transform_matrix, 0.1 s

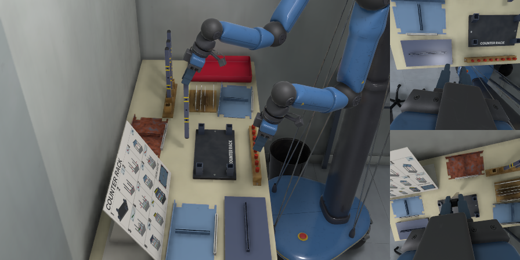R 620 22 355, 40 -6 -91, -14 -99 0, 18. L 404 327 281, 23 -12 -97, -35 -94 3, 25. Base. Camera 717 1419 1246, -7 -77 -63, -100 10 0
right matrix: 0.904 -0.144 0.402 0.620 -0.131 -0.990 -0.059 0.022 0.407 0.001 -0.914 0.355; gripper: 0.018
left matrix: 0.910 -0.346 0.228 0.404 -0.327 -0.938 -0.119 0.327 0.255 0.034 -0.966 0.281; gripper: 0.025
base: 0.000 0.000 0.000

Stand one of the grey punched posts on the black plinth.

right matrix: 0.905 -0.142 0.402 0.606 -0.130 -0.990 -0.055 0.074 0.406 -0.002 -0.914 0.356; gripper: 0.000
left matrix: 0.911 -0.344 0.227 0.403 -0.326 -0.938 -0.117 0.327 0.253 0.033 -0.967 0.281
